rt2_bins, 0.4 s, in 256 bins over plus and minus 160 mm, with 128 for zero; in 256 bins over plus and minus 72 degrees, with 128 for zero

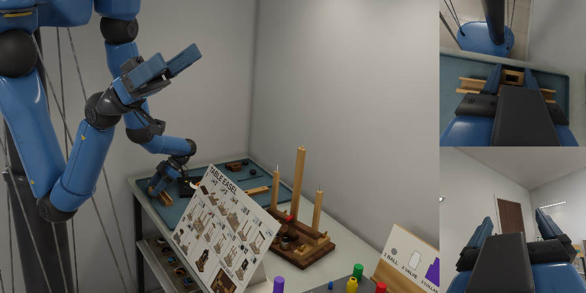R 527 -278 766, 80 -11 59, -14 -99 0, 94. L 44 439 34, -45 -54 -72, -77 64 0, 47. Base. Camera 892 -984 943, -34 85 -40, 92 38 3

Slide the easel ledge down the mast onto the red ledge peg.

0 128 128 128 128 128 128 0 132 136 151 129 127 124 152 128 128 128
